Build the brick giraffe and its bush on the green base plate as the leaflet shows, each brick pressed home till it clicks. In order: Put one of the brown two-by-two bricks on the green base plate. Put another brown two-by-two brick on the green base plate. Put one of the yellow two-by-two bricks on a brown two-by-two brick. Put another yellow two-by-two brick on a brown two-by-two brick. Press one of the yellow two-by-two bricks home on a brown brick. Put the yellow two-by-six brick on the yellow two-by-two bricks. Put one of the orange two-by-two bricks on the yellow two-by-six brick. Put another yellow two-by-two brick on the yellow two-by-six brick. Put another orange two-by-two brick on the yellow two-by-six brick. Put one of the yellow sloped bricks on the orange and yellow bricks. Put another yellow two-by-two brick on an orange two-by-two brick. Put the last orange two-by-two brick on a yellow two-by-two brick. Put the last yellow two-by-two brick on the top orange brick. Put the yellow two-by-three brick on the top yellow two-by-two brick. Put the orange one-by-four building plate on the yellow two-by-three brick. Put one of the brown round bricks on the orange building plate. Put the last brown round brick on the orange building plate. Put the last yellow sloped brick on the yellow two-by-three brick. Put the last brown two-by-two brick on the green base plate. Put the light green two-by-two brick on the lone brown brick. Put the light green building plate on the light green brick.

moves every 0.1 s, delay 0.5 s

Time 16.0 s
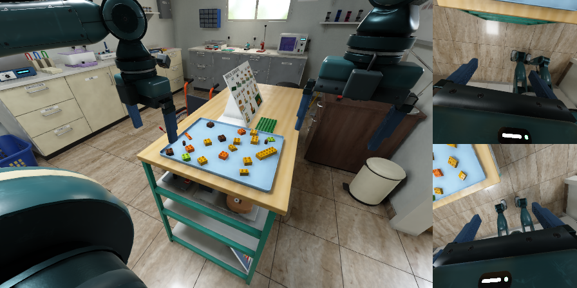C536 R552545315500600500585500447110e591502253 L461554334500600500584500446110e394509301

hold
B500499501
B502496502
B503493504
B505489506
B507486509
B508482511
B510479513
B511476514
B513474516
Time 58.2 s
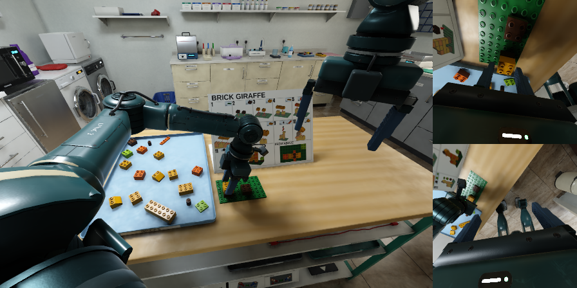C536 R552545315500600500585500447110e591502253 L504607341477597495516499401044e440543339

L453502520505492487500
L454504520505493487500
L457506518505493489500
L466509514504495493500
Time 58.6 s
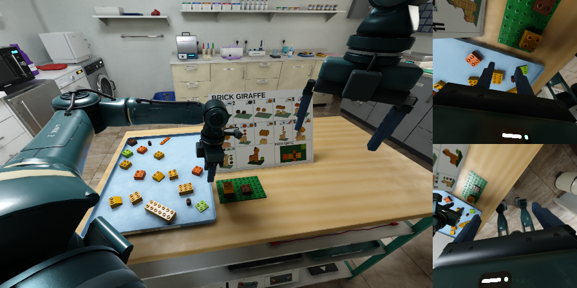C536 R552545315500600500585500447110e592502253 L488602348492600497525499403044e420542333

L477511509502498497500
L488508505
L496503501500499500500
L500500500
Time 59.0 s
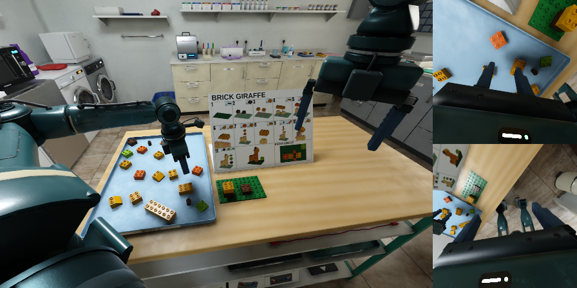C536 R552545315500600500585500447110e591502253 L467603356512599504535499406044e396543316

L500500500500500500500
hold
hold
L500509500
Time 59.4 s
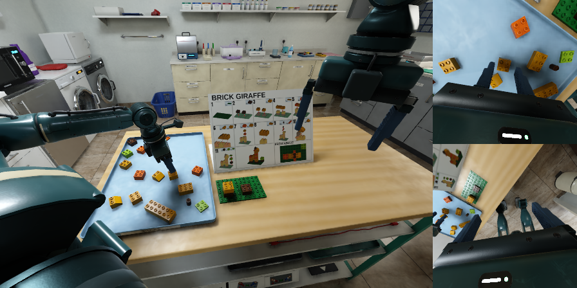C536 R552545315500600500585500447110e591502253 L456607360519598508540500408044e389543308

L500517499
L500521499
L500520499
L500514500
L500507500
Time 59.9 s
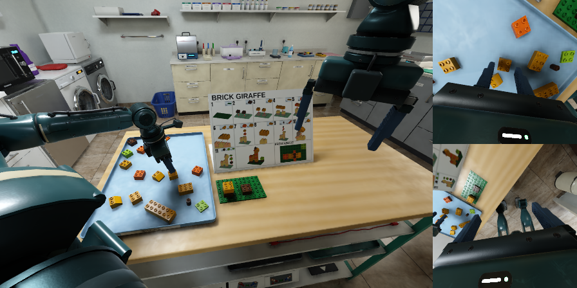C536 R552545315500600500585500447110e591502253 L456607360519598508540500408044e389543308

L500503500
hold
L500500500
L500500500500500499460
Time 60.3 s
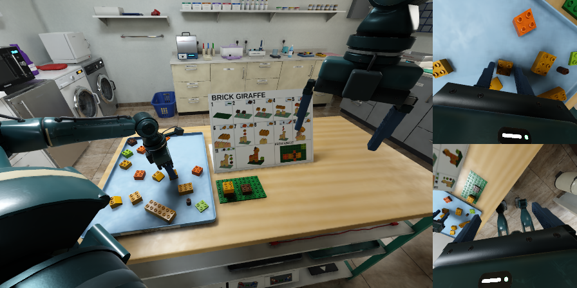C536 R552545315500600500585500447110e591502253 L456615360519598508540500408044e390543309

L500500500500500499460
L500500500500499500460
hold
hold
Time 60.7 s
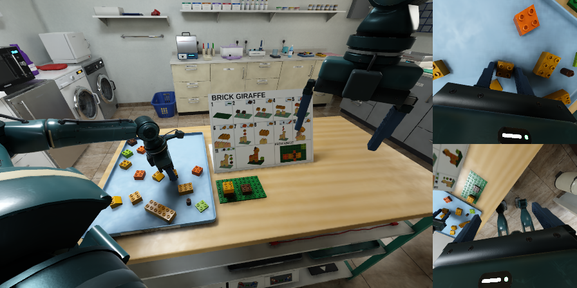C536 R552545315500600500585500447110e591502253 L456617360519598508540500408044e390544309

hold
hold
hold
L507487498
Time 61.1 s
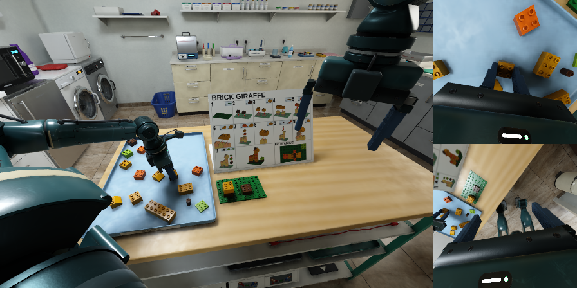C536 R552545315500600500585500447110e591502253 L456617360519598509541500409031e390544309

L516476495500501500500
L528474492500503500500
L539479489500505500500
L545483487500506500500
L546486487500505500500e525497527
L547488487499505500500e530496528
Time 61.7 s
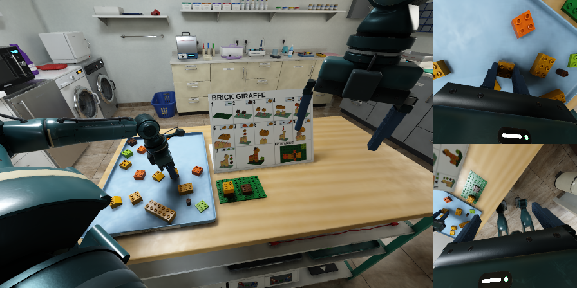C536 R552545315500600500585500447110e591502253 L460612359519598509540500409031e391543310

L548490487500506500500e533497528
L548494486500506500500e535499525
L548495487500505499500e538498524
L548497487500505499500e540499522
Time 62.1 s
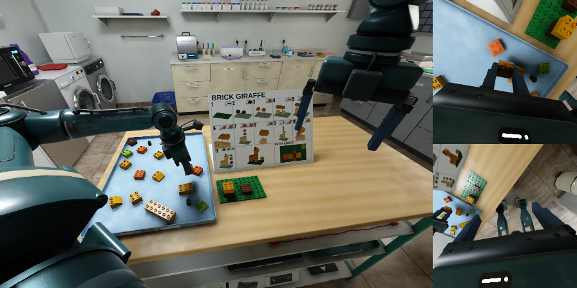C536 R552545315500600500585500447110e591502253 L475605355520598507534500406031e396544316

L549499487500506499500e543499519
L545505488500505499500
L541511490500505499500
L528516493
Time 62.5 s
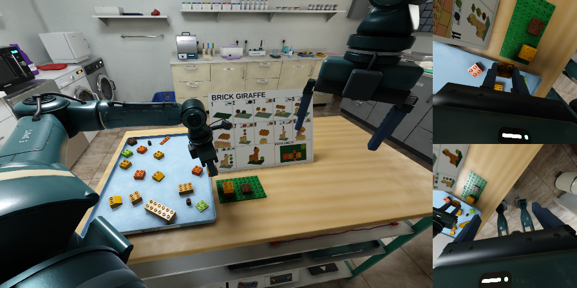C536 R552545315500600500585500447110e591502253 L496601349519598506526500403031e411542328

L515518497500501500500
L506514499
L501508500
hold
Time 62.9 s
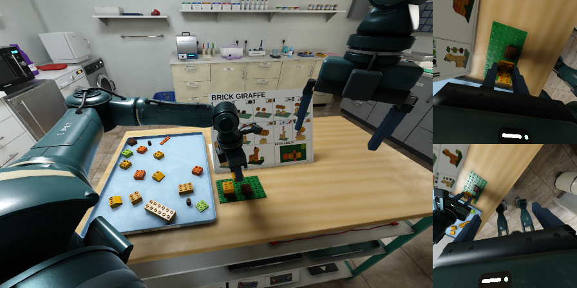C536 R552545315500600500585500447110e591502253 L517602344521598504519500402031e429542337

hold
hold
L500501501500501501500
L500503502
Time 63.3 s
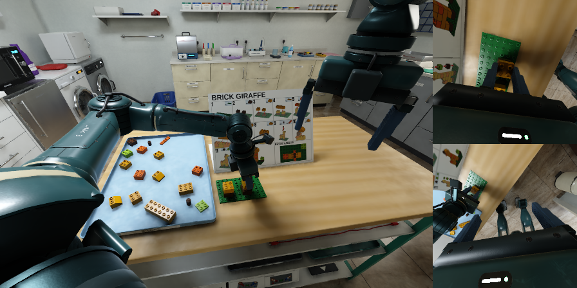C536 R552545315500600500585500447110e591502253 L523608343521598504517500401031e438545339

L500504502500501501500
L500504500
L500503500
L500504500
L500508500
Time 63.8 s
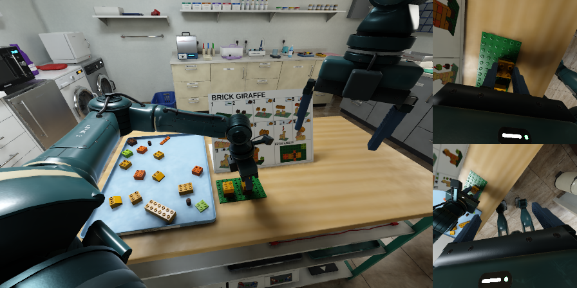C536 R552545315500600500585500447110e591502253 L523609343520598504516500401031e438546339

L500512500
L500512500
hold
L500505500
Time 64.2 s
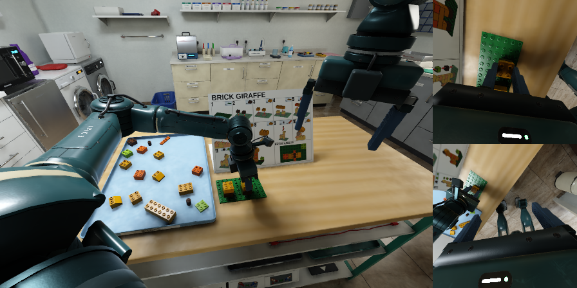C536 R552545315500600500585500447110e591502253 L523610344519598503515500401031e438546339

L499501500
L499500500
hold
hold
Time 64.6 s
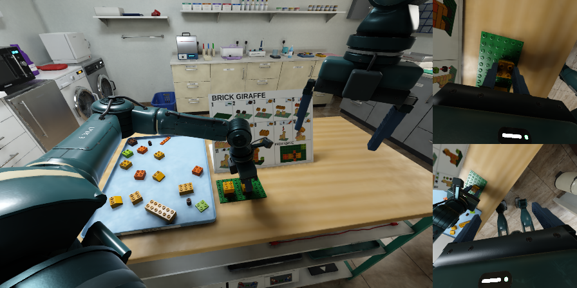C536 R552545316500600501585500447110e592502253 L523612344520598504515501401031e438547339

hold
L500500499500500500513
hold
L500500500
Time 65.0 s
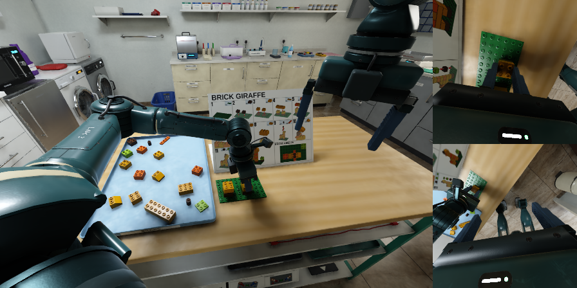C536 R552545315500600500585500447110e591502253 L523611344520598504515501401031e438547339

hold
hold
L496497499
L489494498
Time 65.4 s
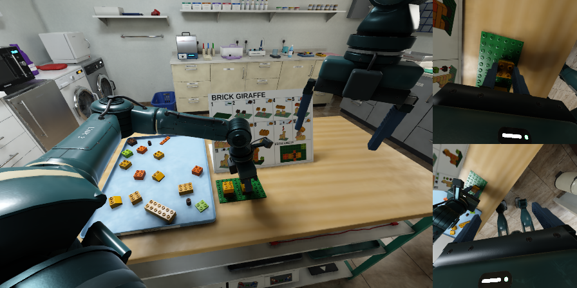C536 R552545315500600500585500447110e591502253 L523611344520598504515501401035e438547339

L478493497e478494495
L469495496e470493492
L469500496
L476504496
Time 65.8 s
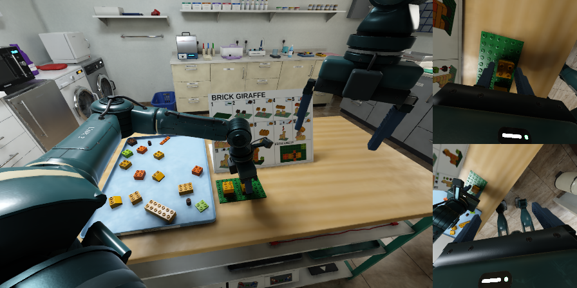C536 R552545315500600500585500447110e591502253 L522611344520598504515501401044e438547339

L486504498
L494503499
hold
hold
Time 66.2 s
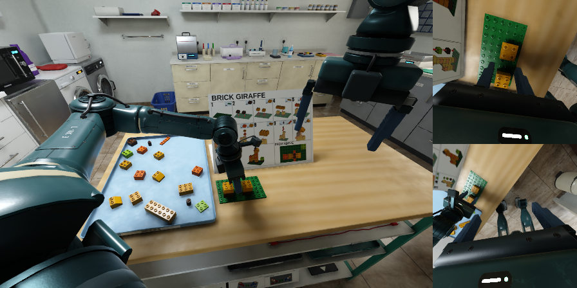C536 R552545315500600500585500447110e592502253 L512609342520598504515501401044e429545337

L500500500499500500460
L500500500499500500460
L500500500500500500462
hold
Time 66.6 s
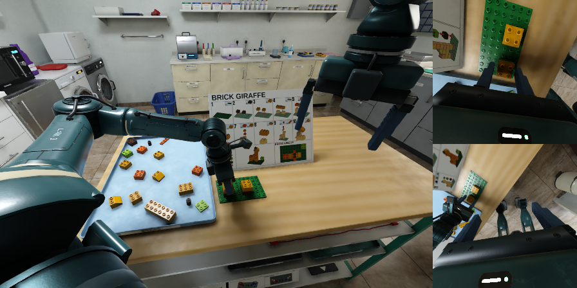C536 R552545315500600500585500447110e591502253 L507610341520598504515501401044e422545334

hold
L500498500
L500497500
L500496500
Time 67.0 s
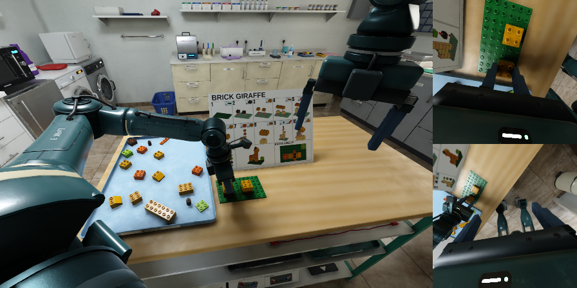C536 R552545315500600500585500447110e591502253 L507610341520598503515500401031e422545334

L500496500
hold
hold
hold
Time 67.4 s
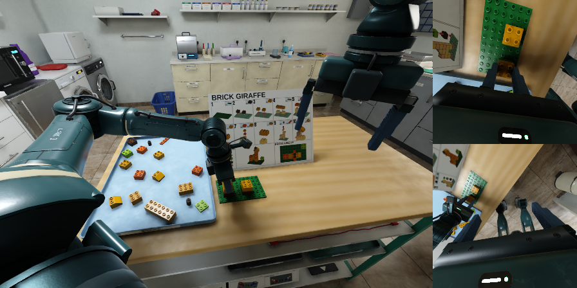C536 R552545315500600500585500447110e591502253 L507610341520598503515500401031e422545334

L500501500
L500503500500499500500
L500503500
L500503500
L500503500
L500504500
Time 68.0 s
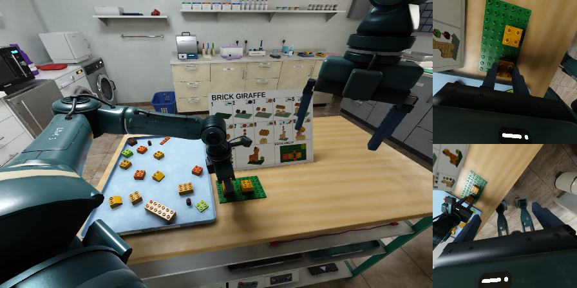C536 R552545315500600500585500447110e591502253 L507609341520598503515500401031e422545334

L500508500
L500512500
L500512500
L500510500499500501500
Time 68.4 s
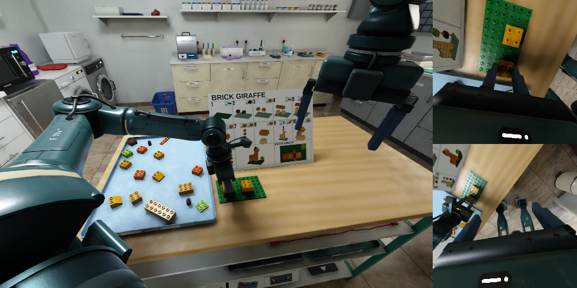C536 R552545315500600500585500447110e591502253 L507610341520598503516500401031e422545334

L499506500
L499501499
L499500499500500501500
hold
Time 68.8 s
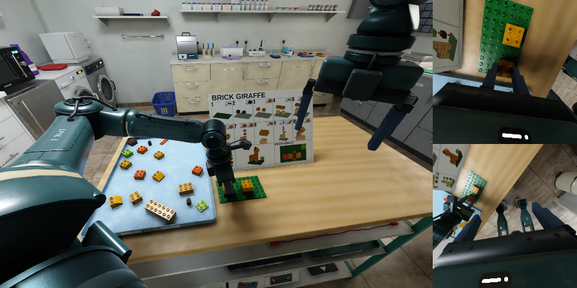C536 R552545316500600501585500447110e592502253 L507612342521598504516500401031e422546335

hold
hold
L500500500500500500513
hold
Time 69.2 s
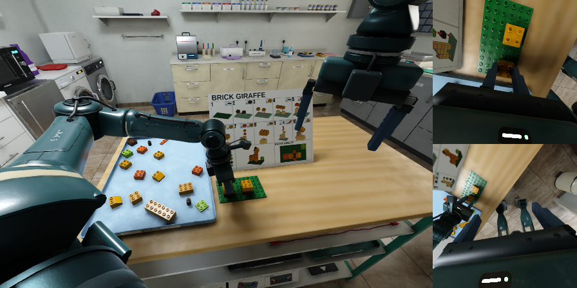C536 R552545315500600500585500447110e591502253 L507611341520598503516500401031e422546334

hold
hold
L498498500
L490489498500501500500
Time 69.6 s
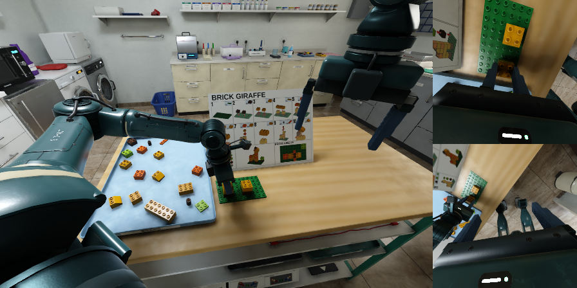C536 R552545315500600500585500447110e591502253 L507611341520598503516500401031e422546334

L479479494500504500500
L466479489500510500500
L456486485500515500500
L451493484500518500500
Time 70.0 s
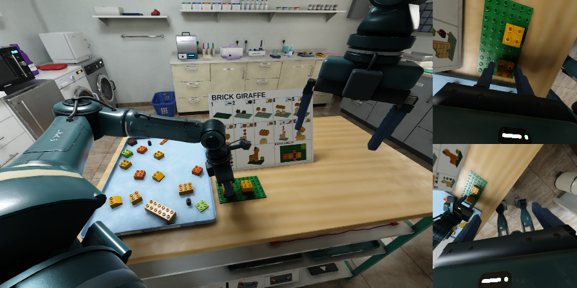C536 R552545315500600500585500447110e591502253 L507611341520598503516500401044e422546334

L450497483501519501500
L450499483500519501500
L451501483500519500500
L451504484500519500500
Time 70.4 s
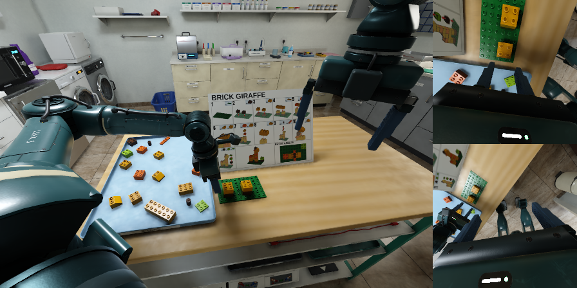C536 R552545315500600500585500447110e591502253 L495604337521598501506500400044e413544329

L454506484500517501500
Re500500500 L465509487500512501500e482501464
L477511492500506501500
L488508497
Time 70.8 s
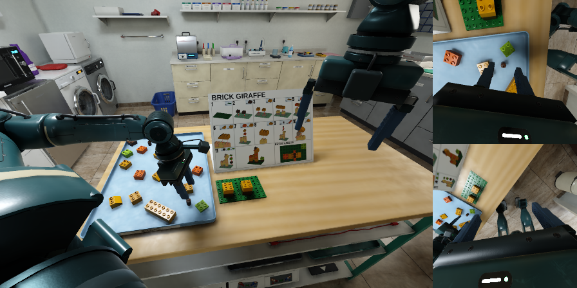C536 R552545315500600500585500447110e591502253 L471603329520598495474500403044e389543308

L496503499499501500500
hold
hold
L500500500
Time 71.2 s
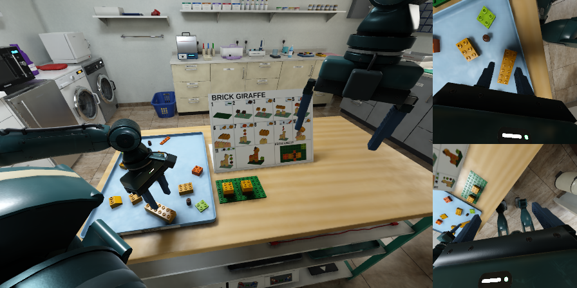C536 R552545315500600500585500447110e591502253 L456606323519598492457501410044e381542292

hold
L500505500
L500514499
L500519498
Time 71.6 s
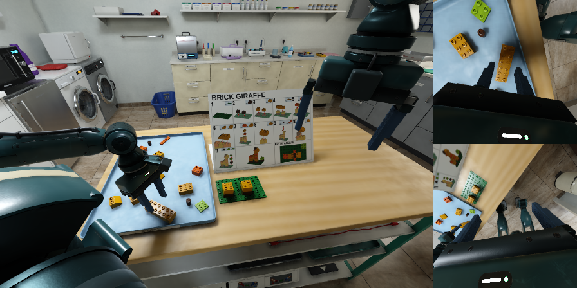C536 R552545315500600500585500447110e591502253 L455607323519598490456500410044e380542291

L500520499
L500517500
L500511500
hold
L500501500
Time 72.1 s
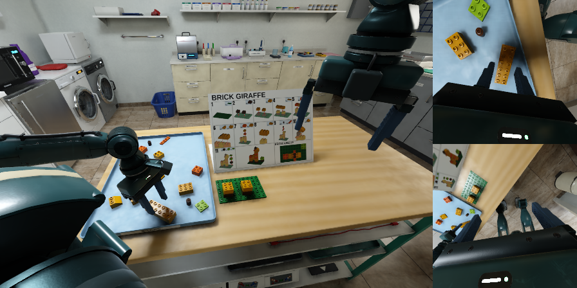C536 R552545315500600500585500447110e591502253 L455611323519598490456500410044e380542291

L500500500500500500460
L500500500500500500460
L500500500500500500460
L500500500500500500466
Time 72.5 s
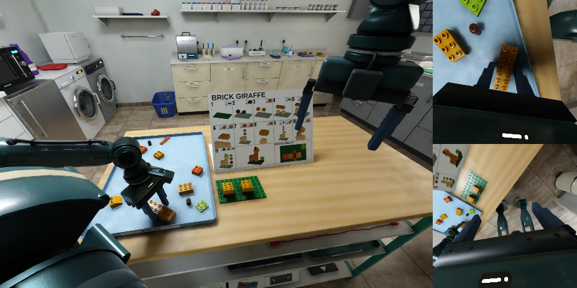C536 R552545315500600500585500447110e591502253 L455617323519598491456500410044e381542293

hold
hold
hold
hold
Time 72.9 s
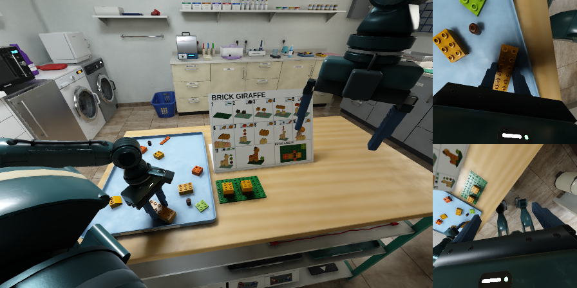C536 R552545315500600500585500447110e591502253 L455617323519598491456500410031e381542293

L504484501500499500500
L510469503500497500500
L524468508500492500500
L538473513500488500500
L546480515500485500500
L550486515500485500500
L551491516500485499500
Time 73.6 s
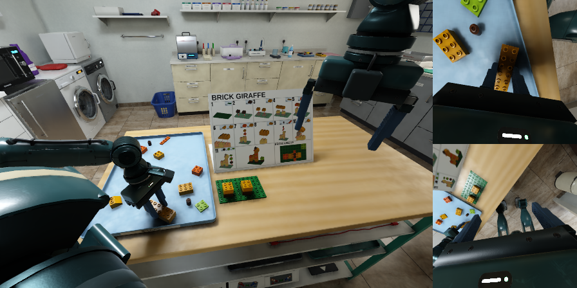C536 R552545315500600500585500447110e591502252 L455614323519598491457500410031e381542293

L551495517500484499500e541497543
L551498517500484499500e545496539
L551500516500485499500e547497534
L549502515500485500500e547499528
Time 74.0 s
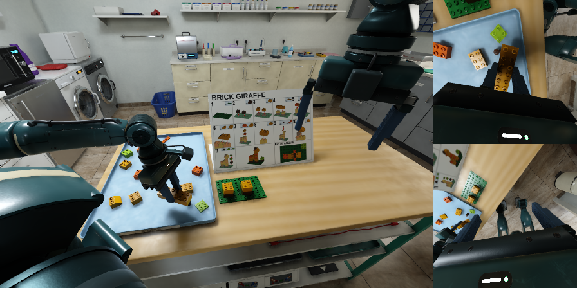C536 R552545315500600500585500447110e591502252 L470602327520598494472500404031e388543306

L546504514500486500500e545500523
L536508512500491499500e535501515
L525510508501496499500e524502510
L511508504e510504503
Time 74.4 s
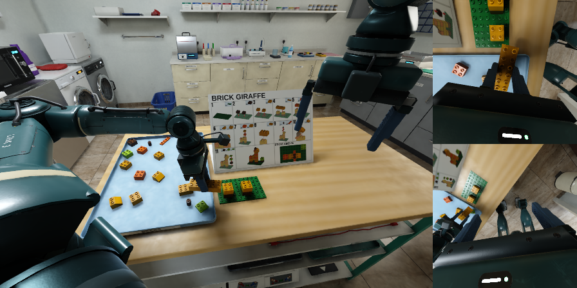C536 R552545315500600501585500447110e592502253 L492600335520598499495500400031e407542325

L503505501500499500500
L500503500
hold
hold
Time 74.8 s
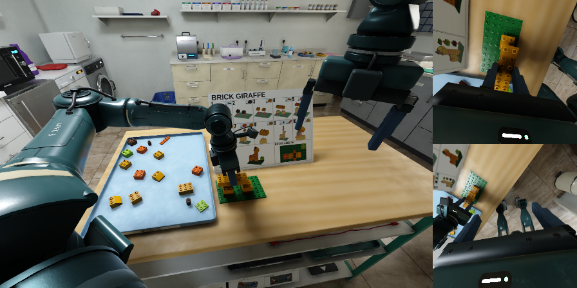C536 R552545315500600500585500447110e591502253 L511602341520598502514499401031e426542336

hold
L500500500
L501501500
L501502500
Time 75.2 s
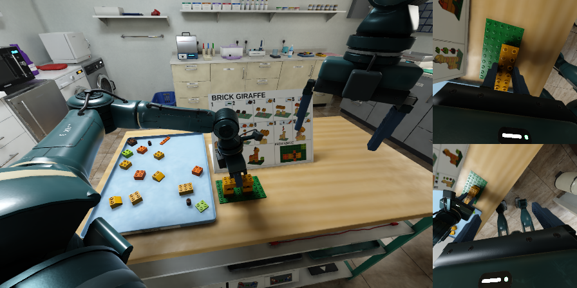C536 R552545315500600500585500447110e591502253 L515604342520598503516500401031e429543337

L500503500
L500503500
L500504500
L500510500
L501514500
L501515500500500501500
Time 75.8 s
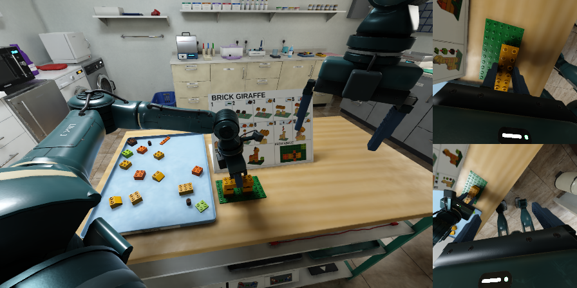C536 R552545315500600500585500447110e591502253 L515605342520598503516500401031e429543337

L500512500
L499506500
L499501500
L499500500
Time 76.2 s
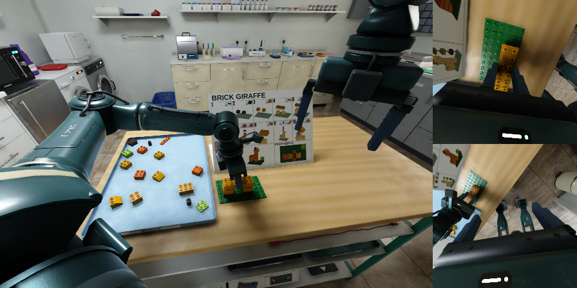C536 R552545316500600501585500447110e592502253 L515606343521598504516500401031e430544337

hold
hold
L500500500500500500500
hold
